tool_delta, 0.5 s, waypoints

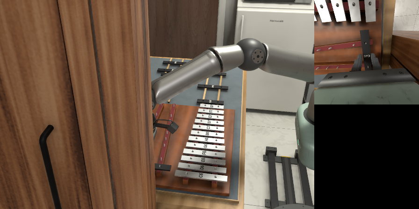R -55 785 919, 0 100 0, -21 0 -98, 27. Base. Camera 1714, -2 53 85, 100 3 0

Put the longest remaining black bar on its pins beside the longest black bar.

R494412464500500500505 B500500500
